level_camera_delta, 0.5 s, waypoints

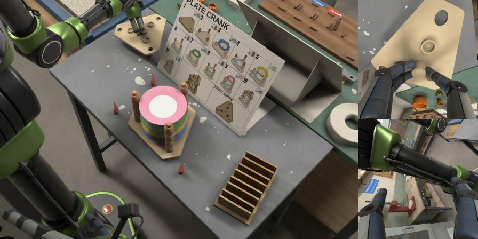R -189 599 205, -76 32 56, 51 84 21, 126, tips 0 -75 146, 12 74 147, -12 74 147. L -142 1093 1131, 25 97 3, -10 0 100, 17, tips 0 20 144, 12 -14 146, -12 -13 146. Base. Camera 2019, 0 84 55, 100 0 0

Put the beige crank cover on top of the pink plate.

R500500499500500500500 L509365345500508500485t500472486i500522490m500522490 B500500500
